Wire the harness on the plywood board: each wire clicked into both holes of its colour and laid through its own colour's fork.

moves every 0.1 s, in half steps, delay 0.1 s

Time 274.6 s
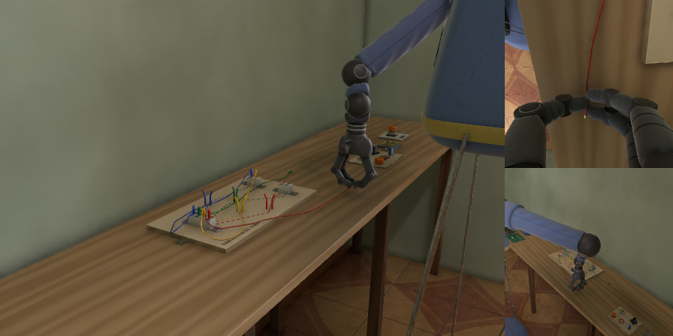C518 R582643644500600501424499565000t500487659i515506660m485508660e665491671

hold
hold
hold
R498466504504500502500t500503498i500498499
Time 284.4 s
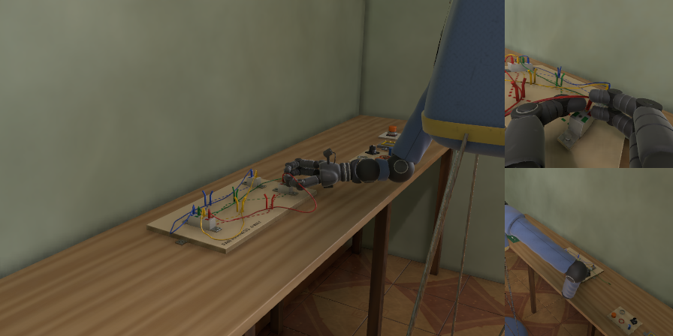C518 R528635642401509507505486599008t500483659i515513658m485515660e666534659

R499444490485502495500i500501500
R471458486489500496500t500501500i500498500
R456482483i500497500
R461498471e469512501
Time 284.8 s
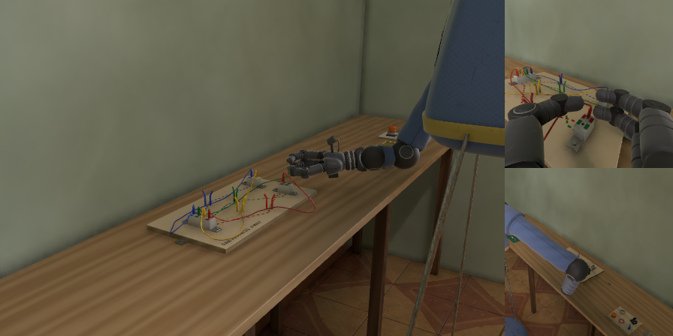C518 R529627641401514507506496600015t500481658i515519660m485518660e671526661

R477498465
R490496474
R499498487
Rm500499500
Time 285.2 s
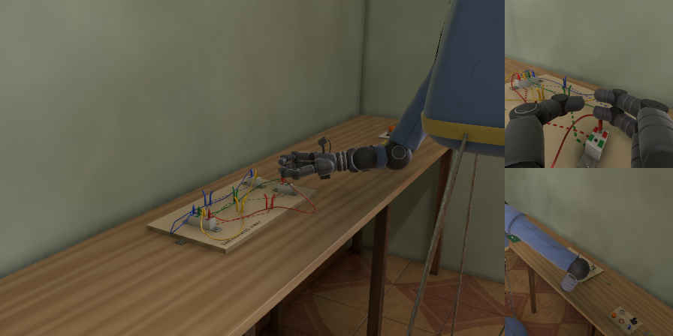C518 R523627636401514507506497600013t500482659i515517660m485518660e667529661

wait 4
R500498497m500498500
hold
hold
hold
R498498494m500499499
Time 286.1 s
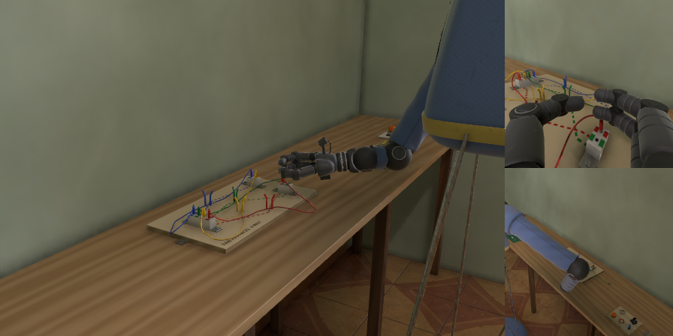C518 R523627635401514506506497600013t500482659i515517660m485517661e667529661

R496496493
R496498493
R499502496
R501504499
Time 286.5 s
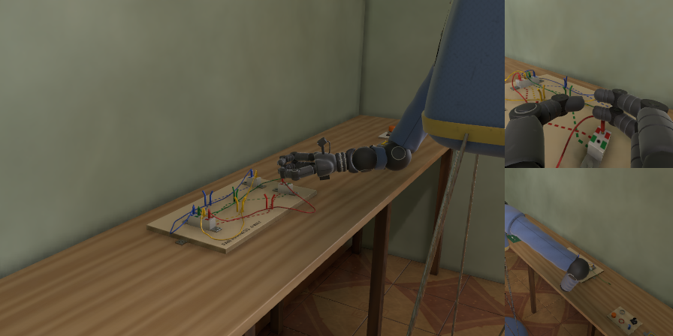C518 R522627635401514506506497600013t500482659i515517660m485517660e666529661

R503504500
R503504500
R504504502
R504504502
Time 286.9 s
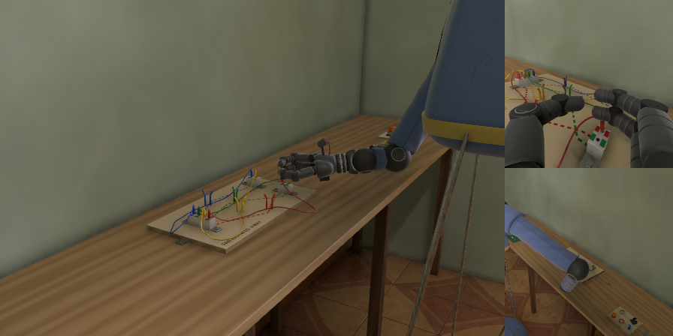C518 R523628635401514506506496600012t500482659i515517660m485516659e666530660

R504504502
Rm500501501
R504504499m500502501
hold
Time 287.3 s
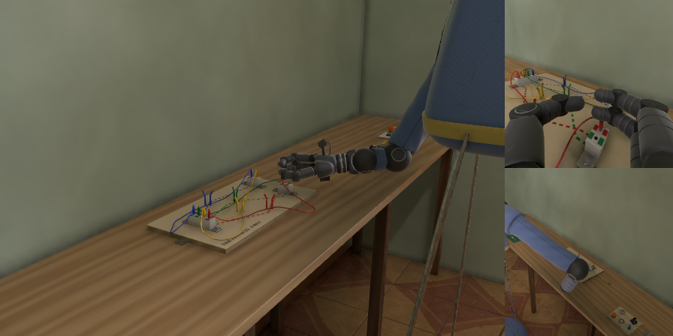C518 R523628636401514506506496600012t500482659i515517660m485515659e666530660

Rm500502501
Rm500502501
Rm500502501
R503506497m500502501
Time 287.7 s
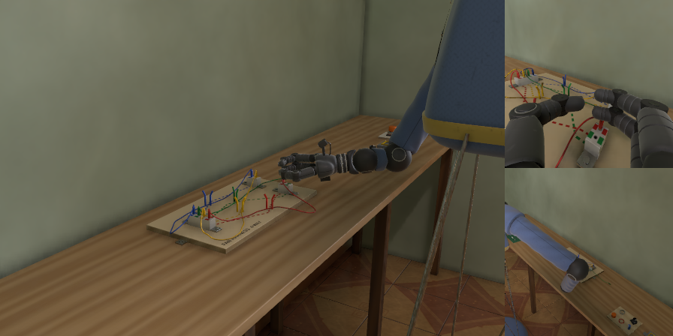C518 R523628636401514506506496600012t500482659i515517660m485516660e666530660

R503508497m500502501
R503510497
R503512497
R504512496m500501501
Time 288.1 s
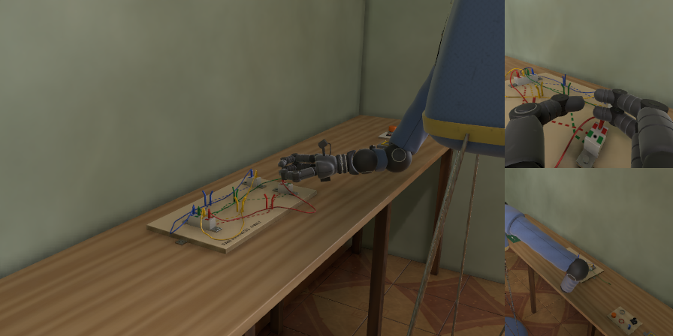C518 R523629636401514507506496600013t500482659i515517660m485518660e666530660

R504512496
R501508499
hold
hold
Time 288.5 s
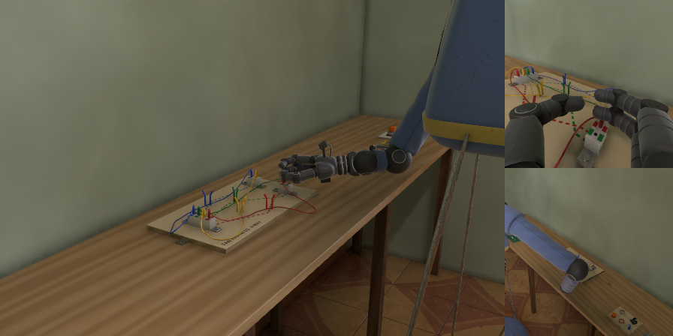C518 R524630636401514507506496600013t500482659i515517660m485517660e666531660

R503510497
R503514497
R503518497
R503520497m500502502
R504520499
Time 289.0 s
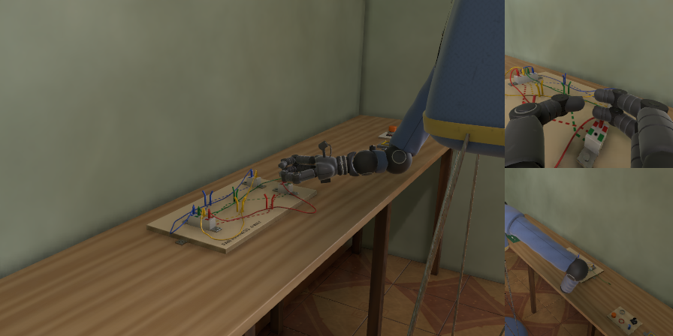C518 R524630636401514507506495600013t500482659i515517660m485517659e666531660

R504520499
hold
hold
R506504498t500492500i500507500m500512503e499500501
R509486498m500514503e507486505
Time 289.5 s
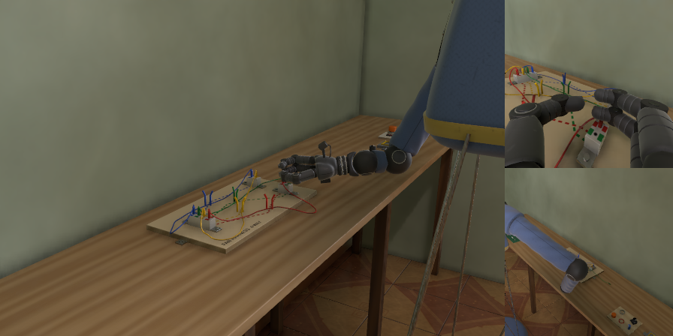C518 R523630636401514507506495600012t500482659i515517660m485516659e666531660

R531474499m500514502
R556460503500498500500i500503500m500512501
R566440517510490491500m500504500
R553420533520482480500m500496499
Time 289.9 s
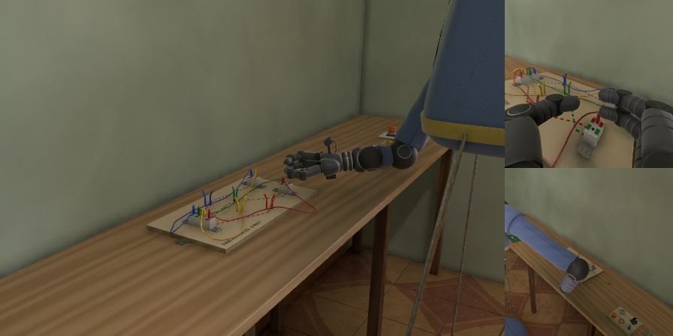C518 R530626637401515506506496600030t500474659i515524660m485529662e672526661

R538426555526474472500m500494498
R524450572529470466500e585400497
R515472586531466462500e568422493
R509494591534464457500m500499500
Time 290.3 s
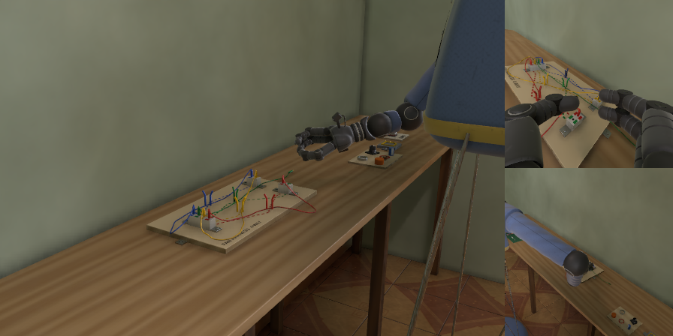C518 R538614647405532496488479597029t500474659i515524660m485526660e690503663

R500508591534464454500
R496514586533464452500
R495512582533464450500
R494510578533464450500
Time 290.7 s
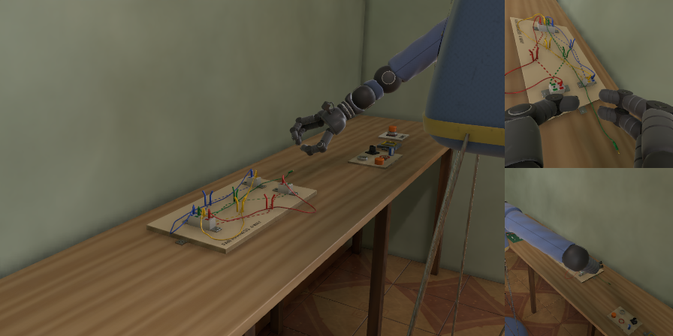C518 R540616665422561485457466584028t500474659i515525660m485525660e691494664

R493510576533466450500
R493512576531466448500e375482531
R491514577530466447500e352480529
R489514582529466448500e339480523
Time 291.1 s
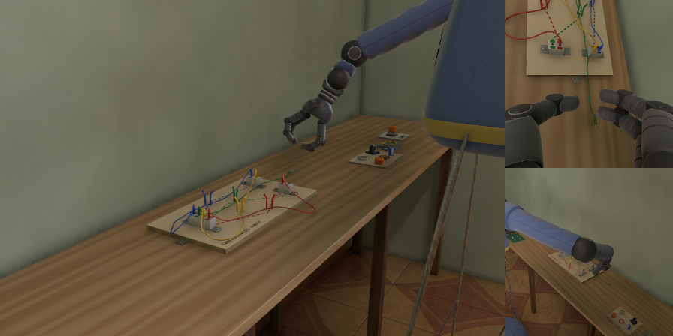C518 R540620682451586485427470562028t500474659i515525660m485525660e674490669

R491516583527466449500e326482515
R492516587524468452500
R494516580521474460500
R495510563516482473500
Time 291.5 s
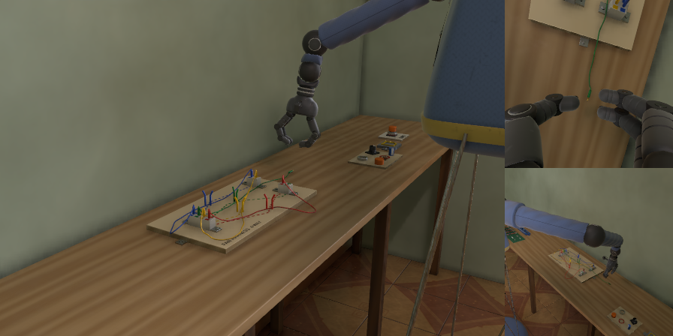C518 R539625700485599493408489538028t500474659i515525660m485525660e642487672

R498504540511490482500
R500498518
hold
hold
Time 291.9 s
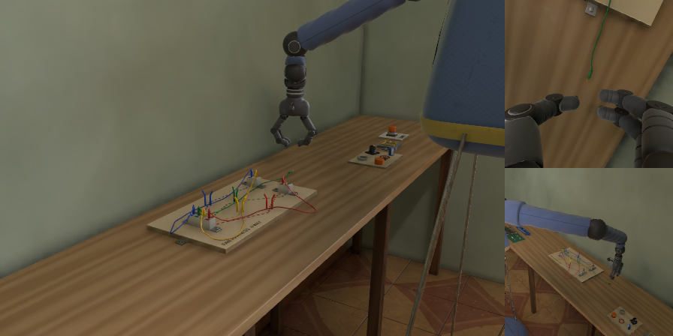C518 R539627710499600499404500529028t500474659i515525660m485525660e627486671

hold
hold
R493524483500502500500
R485552465500506500500
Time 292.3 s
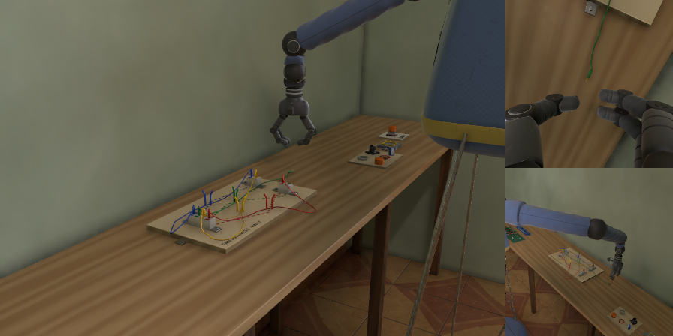C518 R539627710500600500404500529028t500474659i515525660m485525660e627486671

R483572454500510500500e462548491
R483574456500510500500e462546488
R489564467501508501500e469542490
R494550481501504501500
